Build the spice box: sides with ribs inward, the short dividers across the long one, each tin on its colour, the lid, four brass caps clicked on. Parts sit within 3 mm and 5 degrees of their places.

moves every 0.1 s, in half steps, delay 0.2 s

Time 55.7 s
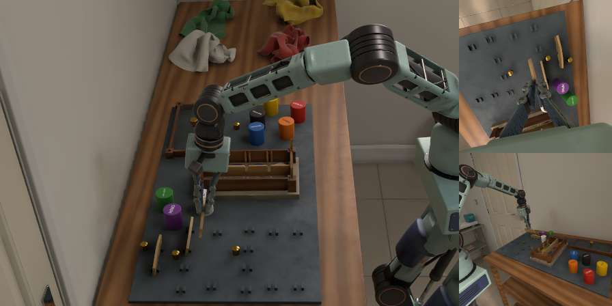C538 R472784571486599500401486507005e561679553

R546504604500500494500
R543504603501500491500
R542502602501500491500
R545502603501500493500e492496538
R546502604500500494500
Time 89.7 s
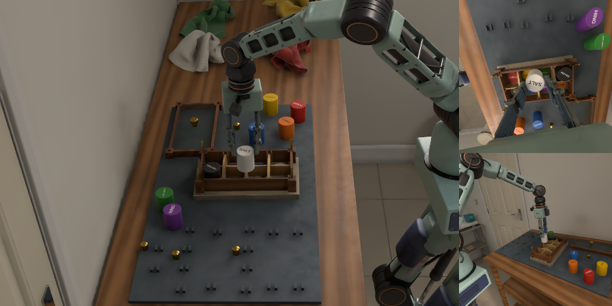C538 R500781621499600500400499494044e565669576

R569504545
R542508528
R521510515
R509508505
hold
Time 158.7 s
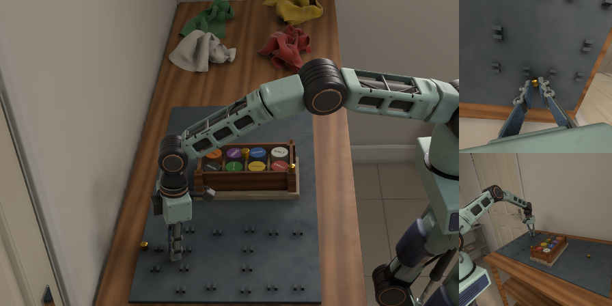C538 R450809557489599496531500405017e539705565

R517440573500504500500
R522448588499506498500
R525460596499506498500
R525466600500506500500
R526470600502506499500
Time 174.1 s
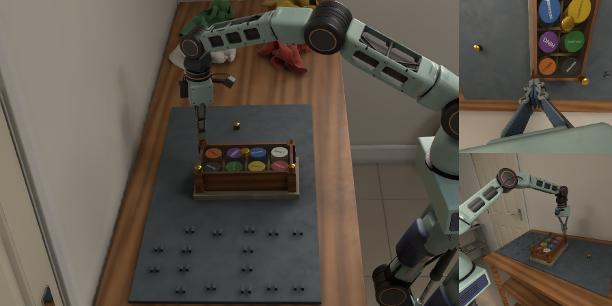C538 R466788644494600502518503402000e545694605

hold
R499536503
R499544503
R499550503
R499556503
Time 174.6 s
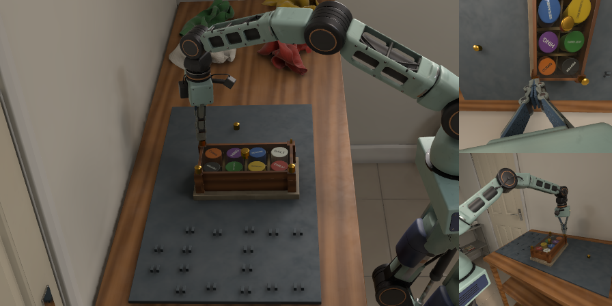C538 R466788644494600502518503402000e545694606

R499558503
hold
hold
R499544503e492512490
R499528503e494506492
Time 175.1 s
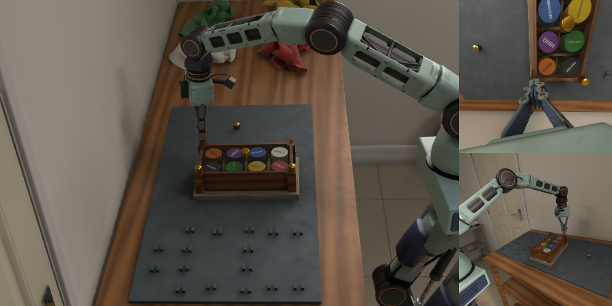C538 R466788644493600502519503402000e545695606

R500502504501500497500
R502476510502500499527
R514468529501500502500
R528476551499500503500
R539506577
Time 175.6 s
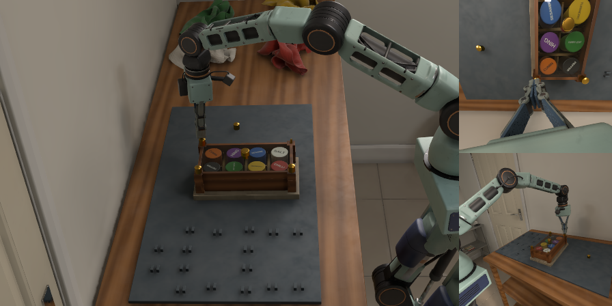C538 R467784646494600502519503402007e547692605

R543528588497500503500
R546540589
R549542592497500503500
R547544591497500503500
R547544591
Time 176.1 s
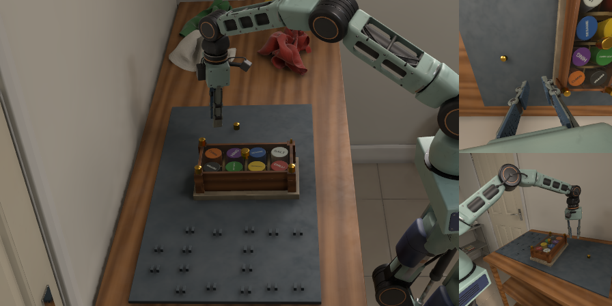C538 R478790669492600499518501402033e551693619

R541542578499500503500
R531542565
R520534542501500502500
R510528520501500502500
R502514506
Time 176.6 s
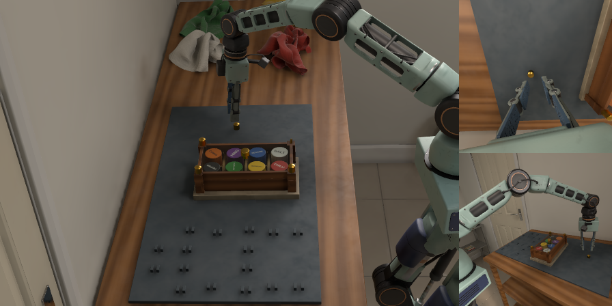C538 R488802688490599498518500402033e554701631

hold
R500502500
hold
hold
R498514501
R496528502499500498500
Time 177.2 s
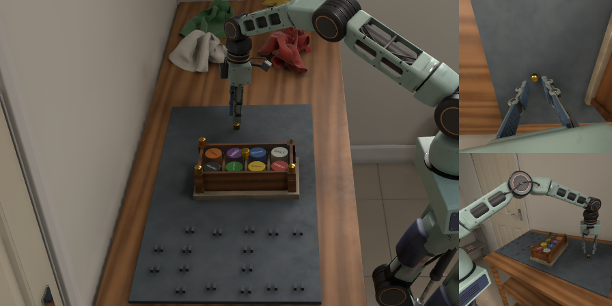C538 R488803689489599498518500402033e554701632

R499534503
R499530503
R500520500
R500510500
hold
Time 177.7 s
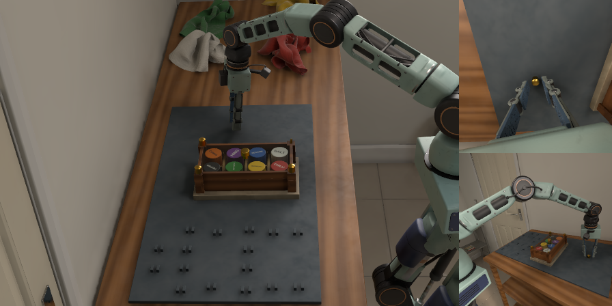C538 R488811689490599498518500402033e553706633

hold
R500500500500500500476
hold
hold
hold
hold
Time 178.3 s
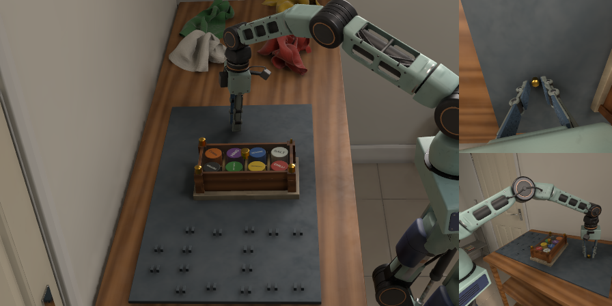C538 R488811689490599498518500402020e553706634

hold
hold
hold
R501486497
R506470493
R519450477
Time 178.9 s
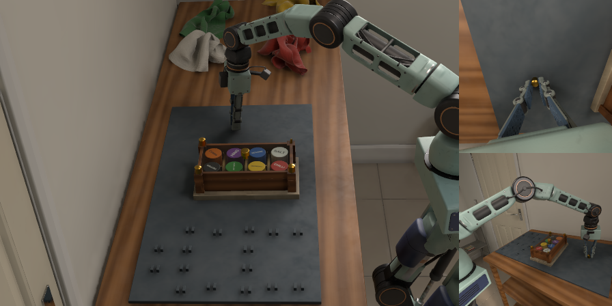C538 R488810689490599498518500402017e553705633

R534440456
R548440434
R558450422e536406440
R563462417
R564468415
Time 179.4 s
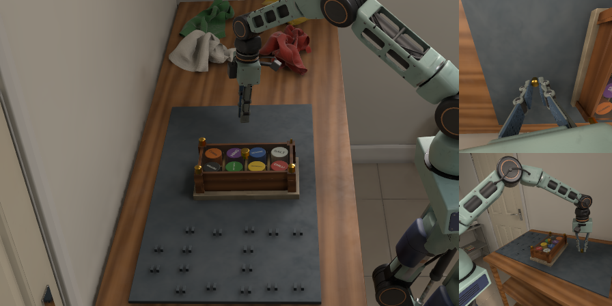C538 R498796676489599499518501402017e561683622

R566470414
R566470414
R566472414
R564474415
R554478428
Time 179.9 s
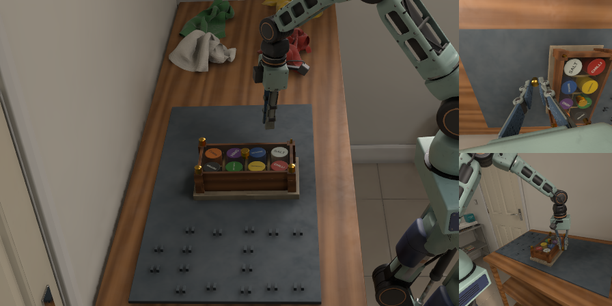C538 R516788653489599499518501402017e575664607

R542486446
R525498466
R510504483
R502506495
hold
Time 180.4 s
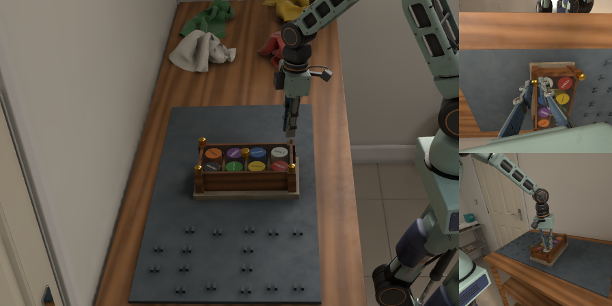C538 R525785640490599498518500402017e585657600

hold
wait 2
R501506502
R501512502
R501516502
R500514500
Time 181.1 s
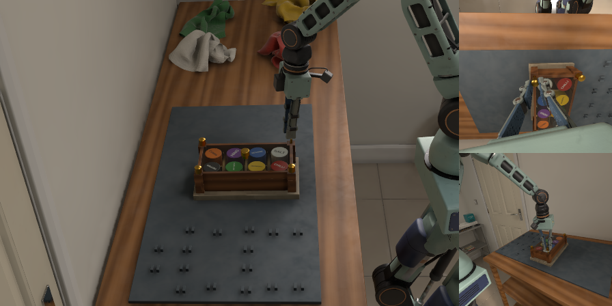C538 R525786640490599498518500402017e584658600

R499514498
R500516500500500500510
R500512500500500500509
hold
R500500500
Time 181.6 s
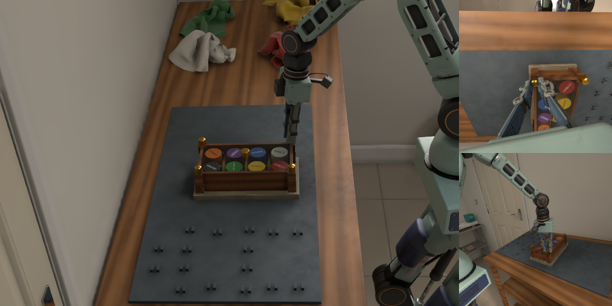C538 R525790640490599498518500402022e582659602

hold
hold
R500482500502500488500
R500468500502500480474
R498476501504500483500
R501492502
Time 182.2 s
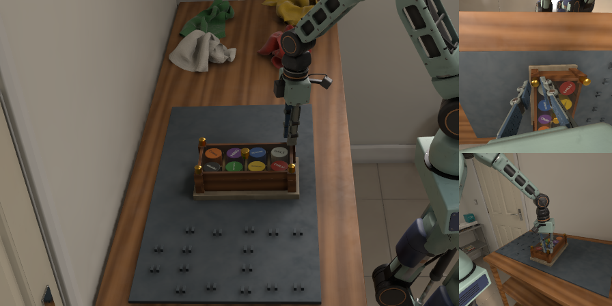C538 R525788640495600499519500402025e580660600

hold
hold
R500506500
R500514500
R500518500
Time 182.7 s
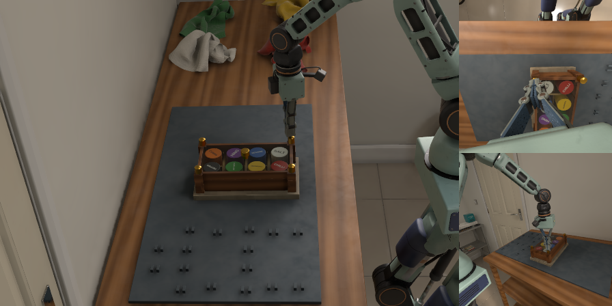C538 R525786640500600500518500402000e579660599

R500518500
R500524500
R500530500
R500532500
hold
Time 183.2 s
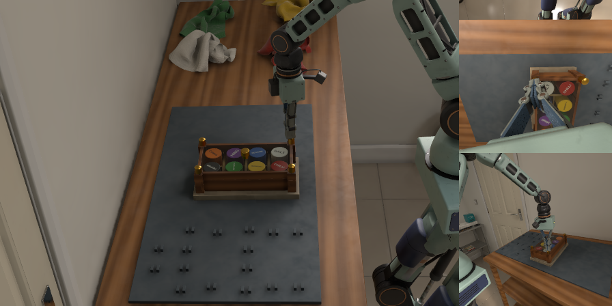C538 R525788640500600500518500402000e578660600

hold
R500536500
R500540500
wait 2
R500526500
R500508500500500500540
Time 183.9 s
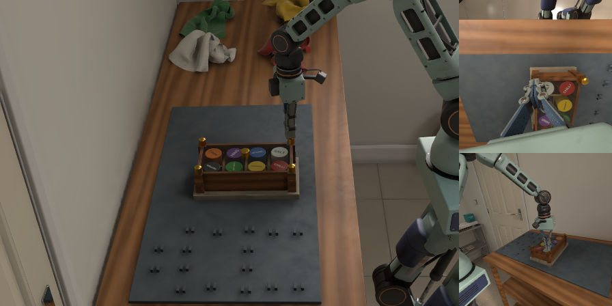C538 R525788640500600500518500402000e578661600

R502478499500500500540
R508442494500500500540
R522412486501500502540
R539404479500500500539
R554414473
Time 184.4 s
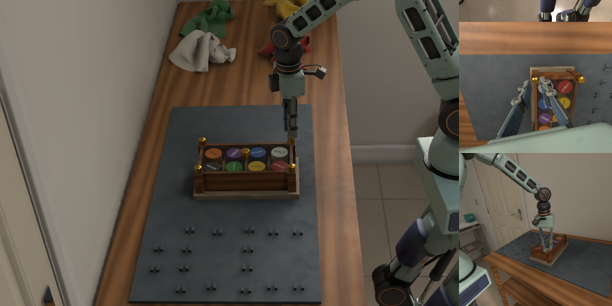C538 R526782640500600499518499402031e583658598

R559434469
R549456473
R534474482
R516490491
hold
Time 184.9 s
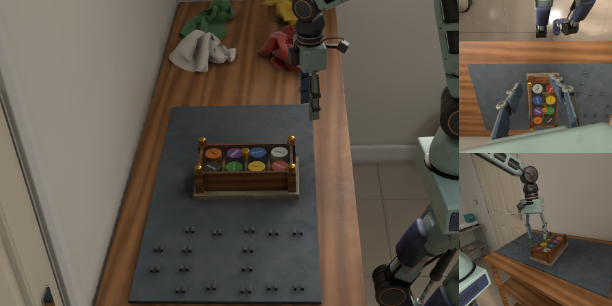C538 R540761633499600500518500402070e607650590

hold
hold
hold
hold
hold
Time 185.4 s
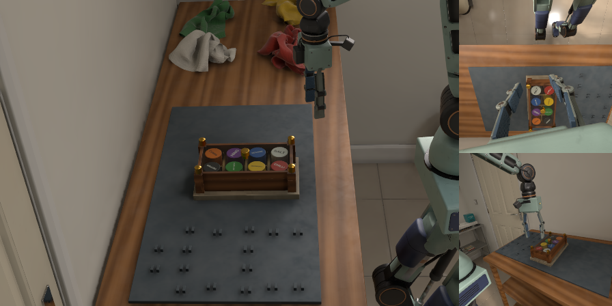C538 R541760632500600499518499402070e607650590

hold
hold
hold
hold
hold
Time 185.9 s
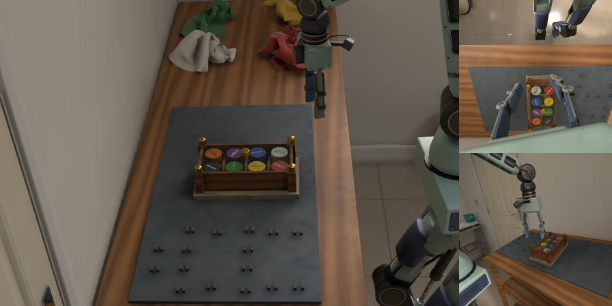C538 R541760632500600499518499402070e607650590

hold
hold
hold
hold
hold
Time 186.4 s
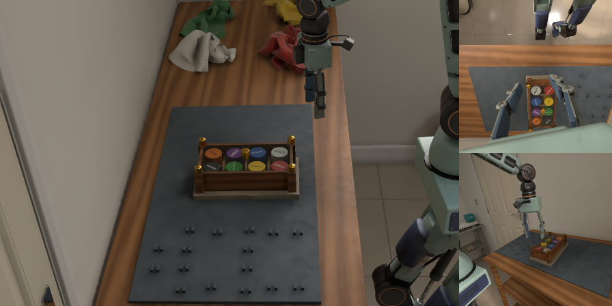C538 R541760632500600499518499402070e607650590

done
